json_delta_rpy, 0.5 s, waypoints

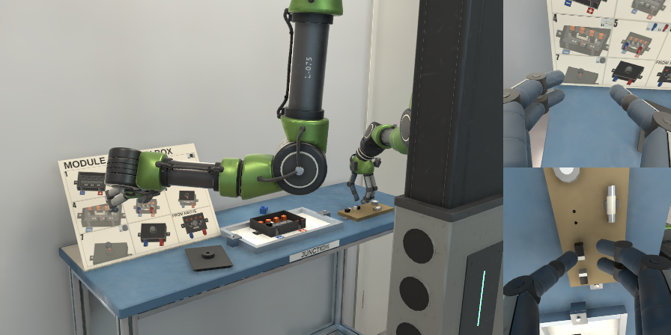R 505 -443 915, -5 0 -100, -100 0 5, 20, tips 0 -19 145, 12 18 146, -12 18 146. L 497 402 1062, 82 -3 -57, -3 -100 0, 50, tips 0 34 146, 12 -33 146, -12 -33 147. Base. Camera -617 861 1434, 78 -58 -24, -60 -80 0

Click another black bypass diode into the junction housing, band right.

{"right": {"position": {"x": 4.6, "y": -1.0, "z": -2.5}, "rotation": {"roll": 0.0, "pitch": 0.2, "yaw": 0.0}, "thumb": {"thumb_x": 0.0, "thumb_y": 0.4, "thumb_z": -0.1}, "index": {"index_x": 0.0, "index_y": 0.1, "index_z": -0.1}, "middle": {"middle_x": 0.0, "middle_y": -0.2, "middle_z": -0.1}}, "left": {"position": {"x": 5.1, "y": -1.0, "z": -2.1}, "rotation": {"roll": 0.1, "pitch": 0.2, "yaw": 0.0}, "grip": 0.40, "thumb": {"thumb_x": 0.0, "thumb_y": 0.3, "thumb_z": 0.0}, "index": {"index_x": 0.0, "index_y": 0.3, "index_z": 0.1}, "middle": {"middle_x": 0.0, "middle_y": 0.2, "middle_z": 0.0}}, "base": {"forward": -0.4, "left": 0.2, "turn_left": 0.0}}
